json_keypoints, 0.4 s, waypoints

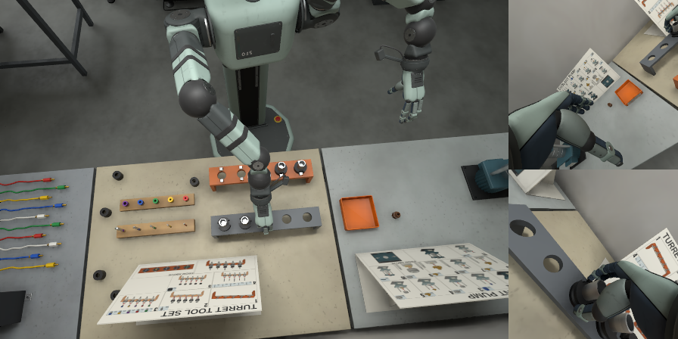R 628 -88 106, 0 0 -100, 99 -11 0, 43, tips 12 11 105, 20 67 106, 5 66 106, -8 34 55. L 430 346 354, 0 0 -100, -100 0 0, 81, tips 13 10 103, 18 -89 104, 3 -89 105, -11 -90 102. Base. Camera 785 -162 1087, -33 7 -94, 23 97 0
{"right": {"points": [628.2, -87.6, 226.3, 596.5, -84.6, 106.4, 658.8, -91.2, 106.1], "thumb": [12.3, 11.3, 104.7], "index": [20.3, 67.1, 105.7], "middle": [5.4, 65.9, 105.7], "ring": [-8.3, 34.0, 55.5]}, "left": {"points": [430.6, 346.0, 473.9, 380.0, 345.9, 354.0, 480.6, 345.9, 353.8], "thumb": [12.6, 10.3, 103.3], "index": [17.7, -89.0, 104.3], "middle": [3.4, -89.5, 105.3], "ring": [-10.5, -90.1, 102.1]}, "base": [0.0, 0.0, 0.000]}

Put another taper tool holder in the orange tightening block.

{"right": {"points": [628.3, -87.4, 220.6, 605.6, -85.3, 100.7, 650.3, -90.1, 100.6], "thumb": [14.0, 30.7, 100.9], "index": [18.7, 57.9, 103.9], "middle": [5.4, 56.3, 103.2], "ring": [-8.3, 34.0, 52.5]}, "left": {"points": [429.7, 346.2, 474.1, 379.3, 346.1, 354.2, 479.9, 346.1, 354.1]}, "base": [0.1, 0.2, 0.000]}
